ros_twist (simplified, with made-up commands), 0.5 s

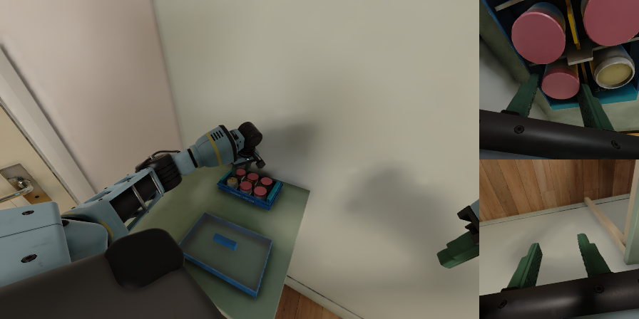R 496 -128 542, 14 4 -99, -24 97 0, 50. L 616 436 379, 10 29 -95, -94 35 1, 53. Base. Head 41 32. Camera 181 59 802, 64 56 -53, 66 -75 0

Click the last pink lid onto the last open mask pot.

right_twist: {linear: {x: 0.000, y: 0.000, z: 0.000}, angular: {x: 0.00, y: 0.00, z: 0.00}}
right_gripper: {position: 0.050}
left_twist: {linear: {x: -0.088, y: 0.061, z: 0.051}, angular: {x: -0.04, y: 0.01, z: -0.16}}
left_gripper: {position: 0.053}
cmd_vel: {linear: {x: 0.000, y: 0.000}, angular: {z: 0.000}}
head: {pan: 0.00, tilt: 0.00}
